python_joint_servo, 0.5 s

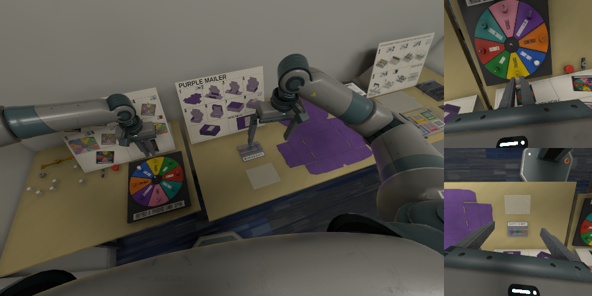R joints 53 46 -49 130 -103 115 -107, 463 -244 1019, 0 0 -100, 0 100 0, 128. L joints 80 43 -103 107 77 -74 70, 562 233 891, 0 1 -100, -7 100 1, 14. Torso joints 804. Base. Camera 126 -13 1516, 54 -9 -83, -17 -99 0
right.servo_j([0.925, 0.796, -0.862, 2.274, -1.791, 2.003, -1.872])
right.gripper.move(0.128)
left.servo_j([1.404, 0.758, -1.802, 1.859, 1.344, -1.283, 1.217])
left.gripper.move(0.014)
torso.move(0.804)
base.move(0.000, 0.000, 0.000)

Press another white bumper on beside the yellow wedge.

left.servo_j([1.401, 0.756, -1.800, 1.856, 1.342, -1.279, 1.216])
left.gripper.move(0.000)
